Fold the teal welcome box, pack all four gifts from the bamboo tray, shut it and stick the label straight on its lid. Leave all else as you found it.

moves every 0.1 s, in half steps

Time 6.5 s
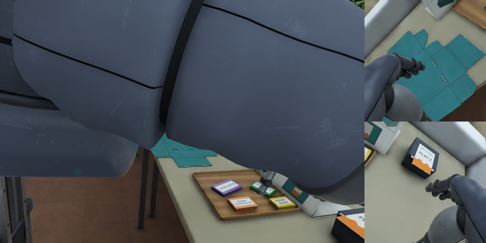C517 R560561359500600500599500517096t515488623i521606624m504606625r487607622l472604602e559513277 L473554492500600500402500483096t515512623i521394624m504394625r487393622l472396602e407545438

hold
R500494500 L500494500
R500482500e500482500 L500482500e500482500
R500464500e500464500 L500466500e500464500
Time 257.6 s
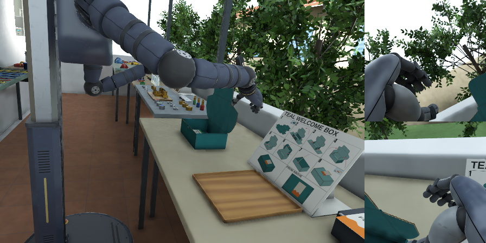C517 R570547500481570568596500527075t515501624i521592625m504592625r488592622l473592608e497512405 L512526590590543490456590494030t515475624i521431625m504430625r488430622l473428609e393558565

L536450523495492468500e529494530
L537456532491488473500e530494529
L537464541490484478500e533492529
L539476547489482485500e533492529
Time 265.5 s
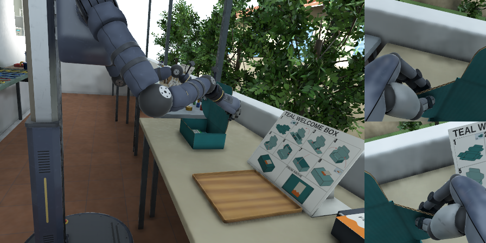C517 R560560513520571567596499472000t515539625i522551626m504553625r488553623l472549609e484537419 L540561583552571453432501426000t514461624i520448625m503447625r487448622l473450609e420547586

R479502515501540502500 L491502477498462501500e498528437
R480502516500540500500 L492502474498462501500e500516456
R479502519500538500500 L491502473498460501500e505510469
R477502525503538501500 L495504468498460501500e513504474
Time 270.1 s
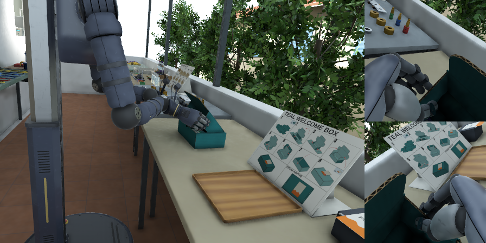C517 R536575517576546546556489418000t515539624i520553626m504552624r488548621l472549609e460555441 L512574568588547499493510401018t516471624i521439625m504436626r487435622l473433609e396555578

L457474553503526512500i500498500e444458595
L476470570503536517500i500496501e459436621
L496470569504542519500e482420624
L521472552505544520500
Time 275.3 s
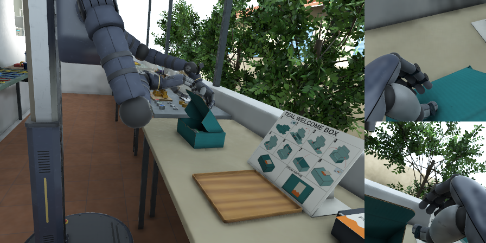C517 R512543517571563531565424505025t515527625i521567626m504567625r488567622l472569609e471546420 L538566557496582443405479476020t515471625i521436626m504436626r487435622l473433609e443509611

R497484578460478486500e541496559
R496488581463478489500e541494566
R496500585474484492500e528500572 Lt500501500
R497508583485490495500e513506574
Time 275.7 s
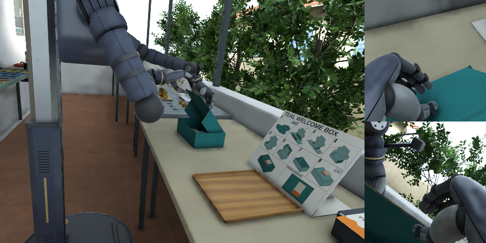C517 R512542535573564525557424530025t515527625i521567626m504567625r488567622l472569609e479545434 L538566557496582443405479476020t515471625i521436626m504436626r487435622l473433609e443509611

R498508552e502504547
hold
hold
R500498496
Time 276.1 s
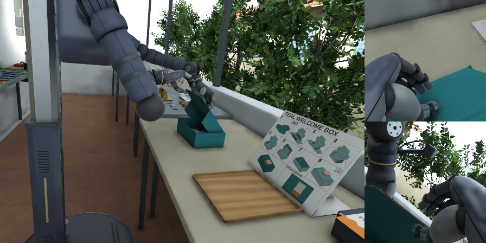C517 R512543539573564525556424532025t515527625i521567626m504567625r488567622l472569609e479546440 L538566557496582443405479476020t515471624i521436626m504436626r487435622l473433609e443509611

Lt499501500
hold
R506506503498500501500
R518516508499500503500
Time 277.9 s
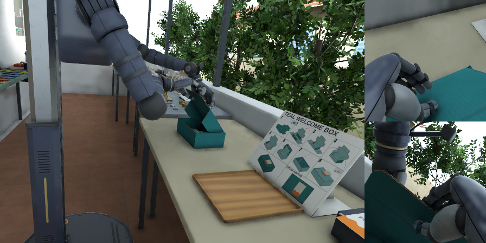C517 R521551543570567525559426534012t515533625i521561626m504561626r488561622l472563609e481545441 L538566557496582443405479476019t515470624i521436626m504436626r487435622l473433609e443509611

Rt500506500i500493500m500494500r500494500l500494500
Rt500506500i500493500m500494500r500494500l500494500
Rt500506499i500498499m500495499r500494500l500494500
R497504499503500494500t500504498i500496498m500499499r500493500l500493500e502498496
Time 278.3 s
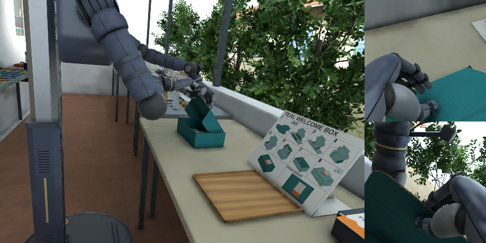C517 R521551543570567525558426534000t515539625i521555627m504553626r488553622l472555609e481545441 L538566557496582443405479476020t515470624i521436626m504436626r487435622l473433609e443509611

R492512498507500480500t501510496i500493497m500499498
R488516495509500472500t501515494i499490496m501497498r500497498
R485520495511500468500i499491497r501496498l501499499
R488520495511500468500t501514495i499492497 Lt500499500
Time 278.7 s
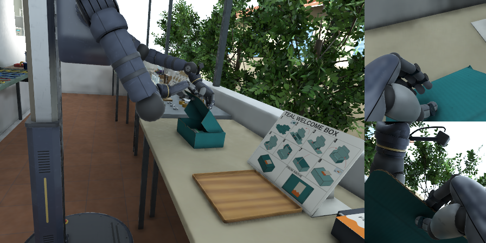C517 R520553542579554528547417530000t515540624i521554626m504553625r487551622l471551610e479546440 L538566557496582443405479476021t515472624i521436626m504436626r487435622l473433609e443509611

R489522497511500468500m500498499r501497498
R492524498512500470500r500496498
R495526499512500470500
R496526498511500468500
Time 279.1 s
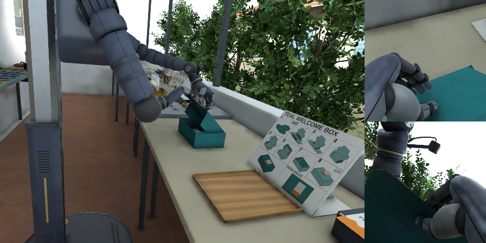C517 R518557542590529532523405521000t515540624i521554626m504553625r487551622l472552609e476548442 L538566557496582443405479476020t515471624i521436626m504436626r487435622l473433609e443509611

R496528498513500467500
R500530500514500469500
R504534500512500470500
R504528502509500476500
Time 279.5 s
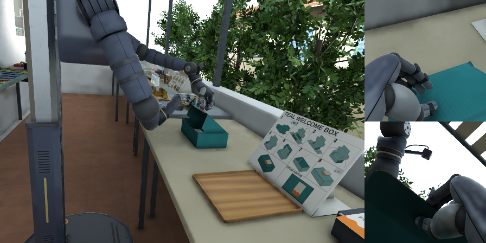C517 R518562541594504534500401513000t515540624i521554626m504553625r487551622l472553610e474549450 L538566557496582443405479476020t515471624i521436626m504436626r487435622l473433609e443509611

R501514502506500487500
hold
hold
R499504498499500503500 L509504495499498503500t500504500i500496500m500496500r500496500l500496500
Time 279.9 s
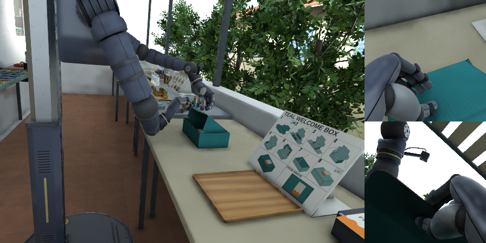C517 R518564542594498534494401511000t515539624i521554626m504553625r487551622l471553610e473549453 L538566557496582443405479476020t515471624i521436626m504436626r487435622l473433609e443509611

R496508498499502505500 L518508492497496506500t500512500i500488500m500488500r500489500l500488500
R496510498498502508500 L523510491496496509500t500520500i500480500m500482500r500483500l499481500
R495510499499502510500m500499499r502495498 L523510491496496509500t500524500i500476500m500479500r500478500l499478498
R494510497500502507500 L522510490498496508500t500519500i500482500m500482500r500481500l500484497
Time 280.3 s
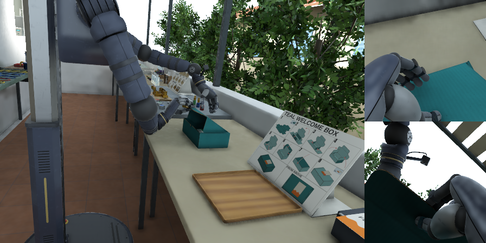C517 R517566541594505533500401513000t515540624i521554626m504553625r487551622l472552610e472550451 L542568555493580441407473474059t515490625i521415626m504417626r487417622l472413609e448510606

R494510497500502507500 L522510490497496506500
R495512499498502508500e499500498 L521510492495496507500
R495512499498502508500 L521510492496496509500
R495510499498502508500 L523508491498496508500
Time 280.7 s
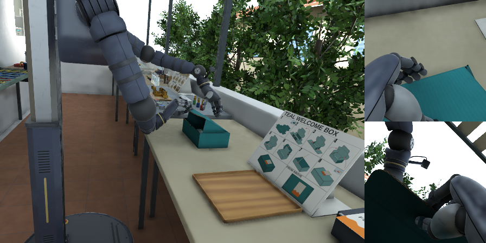C517 R516568541594511531506401515000t515540624i521554626m504553625r488551622l472552609e472550451 L547570553490578438410467473080t515501625i521406626m504406626r487405622l473405607e453511600

R495510499498502508500 L523510491498496508500
R495510499498502508500 L521510492497496506500
R495510499500502507500 L521510492497496506500
R496506500500500504500 L519510493498496508500
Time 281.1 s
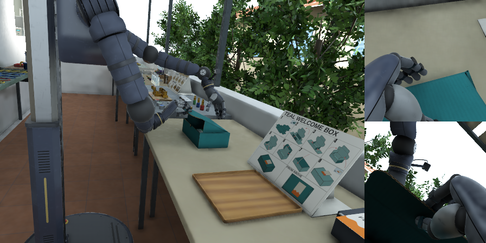C517 R515570541594516530512402517000t516540624i521554626m504553625r488551622l472551609e470551450 L551572552488576436412462471080t515501625i521406626m504406626r487405622l473405607e458511593

R497502499 L520510491496496509500
R499500498500500500500 L522510490497496506500
L518512492497496506500
L513516495499496505500
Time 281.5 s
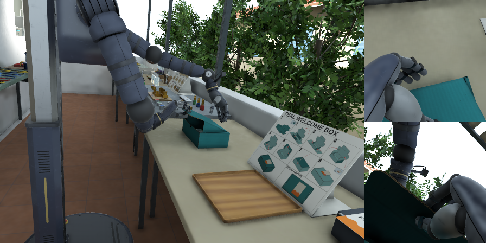C517 R514571541594517530513402517000t516540624i521554626m504553625r488551622l472551609e470551450 L555575550485573433416455470080t515501625i521406626m504406626r487405622l473405607e464510584

L507520496499498503500
L502522496
L499522498
L497522499
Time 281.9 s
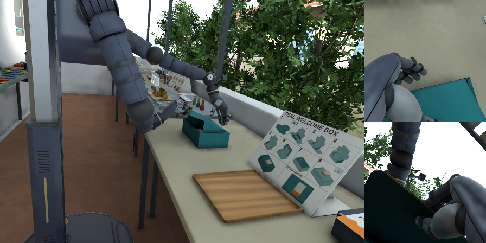C517 R514571541594517530513402517000t516540624i521554626m504553625r488551622l472551609e470551450 L556579549484573433417454469080t515501625i521406626m504406626r487405622l473405607e466511579

L497520499
L494514497
L489506497
Rt501513495m500499500r501494497
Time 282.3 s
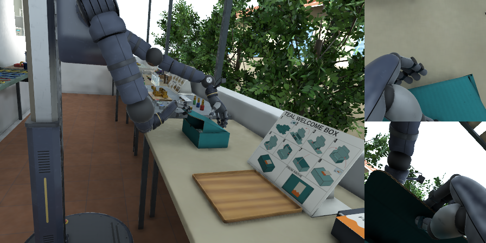C517 R514571540594517530513402517000t516540624i521554626m504553625r488551622l472551609e470551450 L555582548484573433417454469080t515501625i521406626m504406626r487405622l473405607e465513579

L497500499
hold
hold
hold
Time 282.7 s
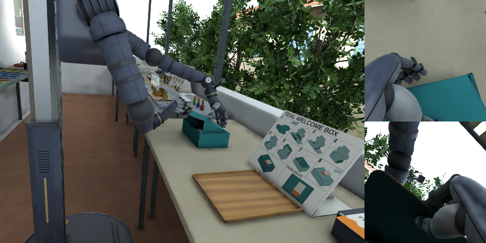C517 R514571540594517530513402517000t516540624i521554626m504553625r488550622l472551609e470551450 L554582548484573433417454469080t515501625i521406626m504406626r487405622l473405607e464513580

R491494496502500492500t501516494i500491497l500499500 L487498498499500505500
R480490493505500485500t502524489i499486494m500496498r501493496 L474498494498498508500e489498532
R474488492508500482500t502526488i499485494 L467498491496498509500
R475486493507500480500t503527487m500496498l500498499 L467496491496500509500
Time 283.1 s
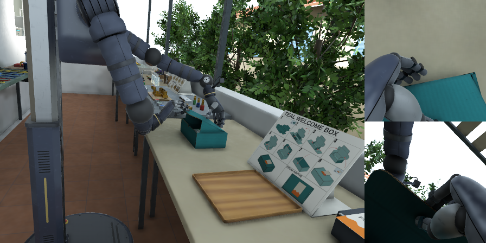C517 R511569539595508530504401514000t516540624i521553626m504553625r488550622l471551610e469551450 L550582547482571432419450469080t515501625i521406626m504406626r487405622l473405607e462513585

R475486493507500480500m500496499l501497499 L470498492496500509500
R475486493508498482500t502526488 L470498492496500509500
R474486492508500482500 L469498490495500512500
R474486492508500482500 L469498490494500513500
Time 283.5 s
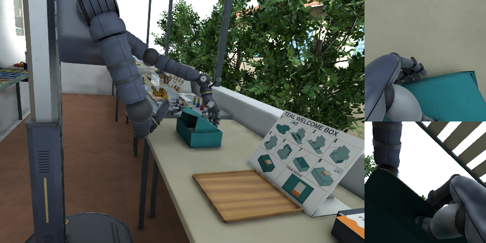C517 R506566538595494531490401510000t516540624i522554626m504552625r488550622l471551610e468552451 L544581546477568430423443470080t515501625i521406626m504406626r487404622l473405607e459514590

R477490492509500483500 L471498489495500512500
R480494493507500484500 L472498491495500512500
R480500493 L474498492497500511500r500502500l500502501
R481504495503500494500 L477498492496500509500
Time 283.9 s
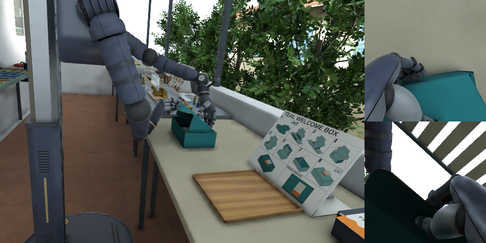C517 R501564536594484531481402507000t516540624i522554626m504552625r488550622l471551610e467552453 L538581544472563428428436472080t515501625i521406626m504406626r487403621l473404606e457514592

R484506496503500494500e480508505 L477498492496502509500r500504500l500502501
R486508496e476510507 L477498492495502512500l500501500
R496512498l502497499 L479498491493500516500r500506500
R505512501 L481496490493498516500r500507501
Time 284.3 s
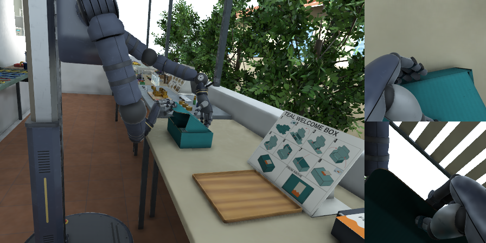C517 R497566535593481531479402506000t516541624i522554626m504552625r488550622l471552610e463554453 L533580543467559426433430474081t515501625i521406626m504405626r488401621l473403606e457515593

R511510503 L486498492495500512500r500509501l499502501
Lr500511502l498502501
Rt502524489i498483493r501492496 Lm500503500r500512502l497502501
Lr500513502l497503502
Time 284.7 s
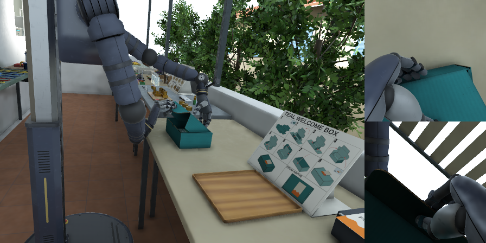C517 R497567535593481531478403506000t516542624i521554626m503553626r487551622l472550609e463554454 L532580543464557426435428476082t515501625i521406626m504404626r488399621l474403606e457515592

Lm500504499r499514502
Lr499515501
Lr500516501l497504502
Lm500503500r500517501
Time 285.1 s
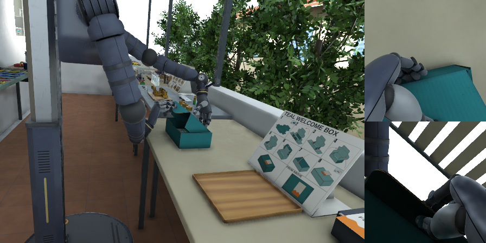C517 R497566535593481531478403506000t516542624i521554626m503553626r487551622l472550609e463554454 L532580543464557426435428476081t515501625i521406626m504405625r487401621l472403606e457515592

Lr500517501l498504502
Lr500518501
hold
Lr501518501l499504501
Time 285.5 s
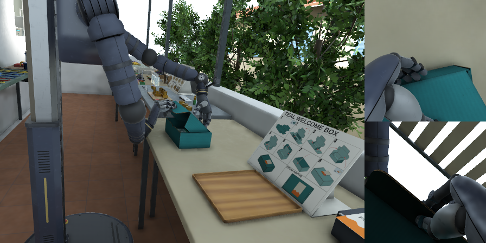C517 R497566535593481531478403506000t516542624i521554626m503553626r487551622l472550609e463554454 L532580543464557426435428476080t515501625i521406626m504407625r487402621l471404607e457515592

Lm500500501r501518501
Lm500499501r500518501
Rm501495497r502492496 Lr500518501l499503501
Lm500499500
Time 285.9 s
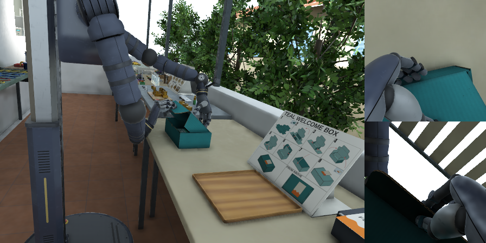C517 R497566535593481531478403506000t516541624i521554626m504553626r487551622l472549609e463554454 L532580543464557426435428476080t515501625i521406626m504407626r488404621l472405607e457515592

Lr500518501
Ll500503501
Ll500502501
L492500491499498505500
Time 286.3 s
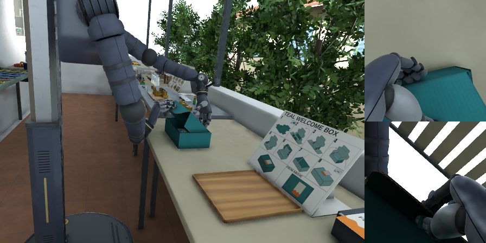C517 R497566535593481531478403505000t516541624i521554626m504553625r488551621l472549609e463554454 L532580543464557426436428476080t515501625i521406626m504406626r488405622l472406607e457515592

L488500491497498506500l501503501
R512502500t501524489i499483492r501493496l500499500 L485500490495500507500r499517500l501504501
R513502502 L485498490498500508500
R513502502 L486498492498498508500
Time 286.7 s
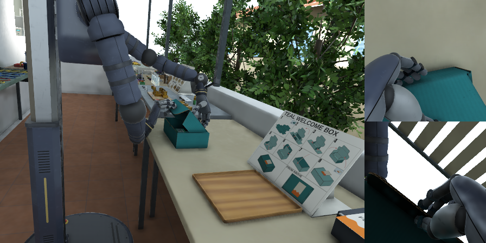C517 R497566535593480531478403505000t518540624i526553626m504552625r488549620l472548609e463554454 L530580542463555425437426477080t515501625i521406626m504406626r488406622l473408608e456515593

R513502502m500496499r501496498l500501500 L486500492r499515500l500503501
R513504502498502501500 L487500494497500506500l500504501
hold
Ri492482492 Ll500505502
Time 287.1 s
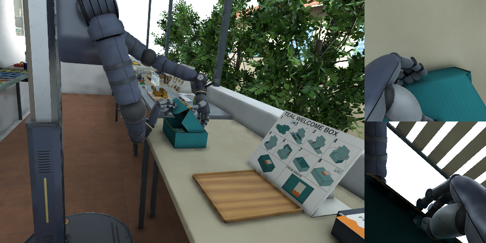C517 R497566536593479530477403504000t519540624i528554626m504553625r488549620l472549609e463554455 L529579542462554425438425477080t515501625i521406626m504406626r488406622l473408608e456515593

L492502493499498505500r498515499
R510506501 Ll500506502
Ri498482492m501494497 Lr498514500l500506501
Lr498513500
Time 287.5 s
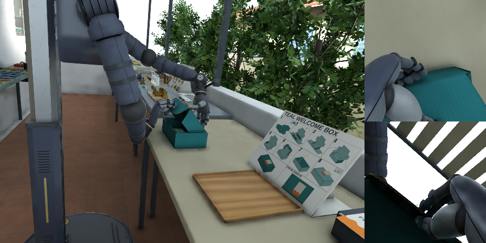C517 R497566536593479530477403505000t517541624i524555626m504554626r488550621l472549609e463554455 L529579542463554424438425477080t515501625i521406626m504406626r488408621l474410609e456515593

R512506500 L492502493500498507500r498512500
R514508504t497525488i491480491r500496498 L490502494498498508500r498511500
R516508504 L490502494496498509500r498511501l499505502
L487502494497498511500r498511501l499506502
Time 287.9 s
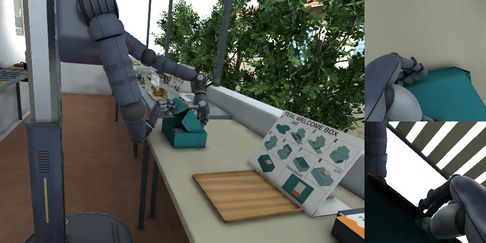C517 R498565536593479530476403504000t516541624i522556626m504555626r488551621l472549609e463553455 L529579542462553424439424478080t515501625i521406626m504406626r488407621l474410608e456515593

R514508501t500523489i497480491m500492496r501494497 Lr498510501l499507502
Ri499481492 L489504493
R514508501
Rt501526487i493483492r500499500
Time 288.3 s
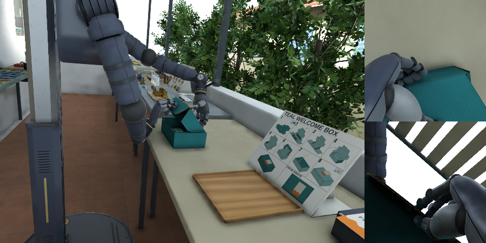C517 R498565535593478530476403503000t518541624i528555626m504554625r488550620l472549609e463553455 L528579542461552424440423477080t515501625i521406626m504406626r488406621l474410609e456515593

Rt500515493i492488495m500500501 Lr498510501l499508502
Rt499488501i502499500m500499500
Rt500479503i506498500
Rt497472503 Ll498507501
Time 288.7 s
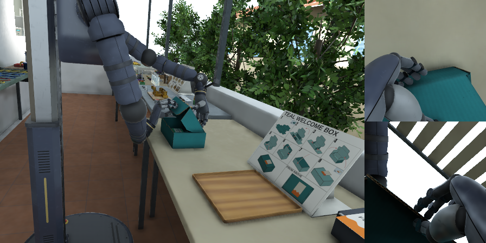C517 R498566536593479530477403505011t518530625i528558627m504556626r487551621l472549609e463553455 L528579541461552424441422478080t515501625i521406626m504406626r487409622l474413609e456515593

Rt496471500m500496498r500499499 Lr499506500
Rt495471497 Lr499504500l499504501
Rt497481498 Lr500503500
Rt498489499i499499500 L498500497499500503500r500502500
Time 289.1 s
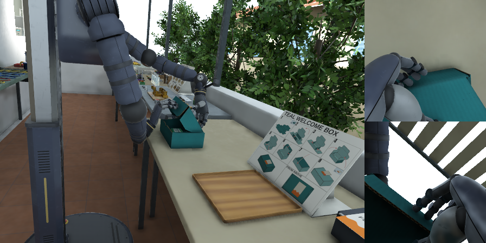C517 R499566536593480530477403505045t512496624i529556627m503556626r487550620l472549609e463553455 L527579541461551424442422478080t515501625i521406626m504406626r486410622l473414610e456515593

Rt499492499 Lr500501500
Ri500499500 Lr500501500
Lr501500500
Lr501499500
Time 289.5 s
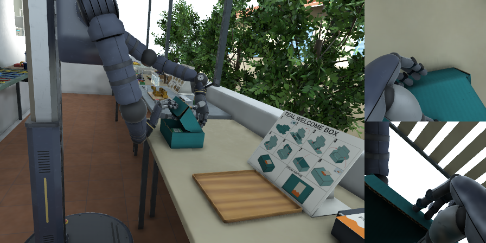C517 R499566536593480530478403505053t511488623i529557627m503556626r487550620l472549609e463553455 L527579541460551424442422478080t515501625i521406626m504406626r487409622l473414610e456515593

Lr501498500l500503500
Ri499499500 Lr500498500
R504502500497500511500 L498502497r500497500
R503502501497500523500t500501501 L498504497501500497500l500504501
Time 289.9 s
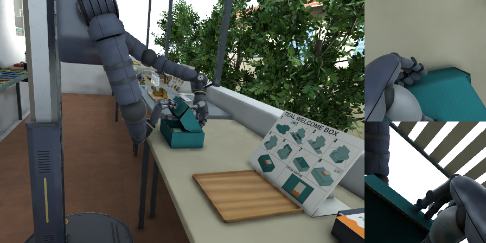C517 R499566536594483530480402505052t511488623i529557627m503556626r487550620l472549609e463553454 L527579541460551424442421478080t515501625i521406626m504406626r487407622l474413609e456515593

R500502500495502528500 L496506498501500495500
R500502500495502531500t499500500m501496498 L496506498i500498500l500501501
R501502502495500531500t500499500 L496506498501500497500t500494501i500501500m500501500l499492498
R501502502494500529500t500499500 L495508496500500496500t500492501i500503500m500502500l498491498
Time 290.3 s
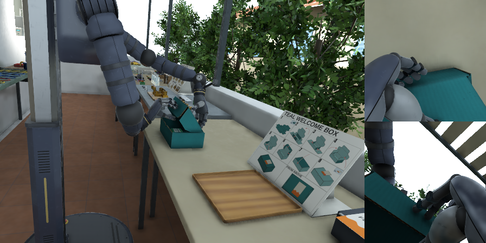C517 R498566536595503530501400508052t511488623i528556627m504555625r487550620l472549609e462554448 L527580541461553425440423477081t516501625i521405626m504406626r487406622l475411609e455516594

R500504500492500530500 L496508498501500495500
R500504500491500528500m500500501 L497506499501500495500i500502500
R500504500491500528500 L499504498502500496500t498495500i500502500
R502504499491500528500 L499504498502500496500
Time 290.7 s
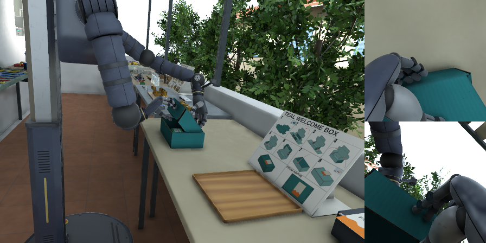C517 R496567536593524529521403513051t511488623i528555627m504554625r487550620l472549609e460555442 L526580540463555425437426477073t517496625i521409626m504408626r488405622l473406607e454516595

R499510498491500528500 L497504499502500492500t498497500
R496516498492500526500i499499500 L496506500505500488500t498500500i500499500m500499500e486496520
R494522497493500520500 L495506499505500485500t498501500r500499500
R495526496493500516500i500499500 L495504499507500484500t498502500i500498500
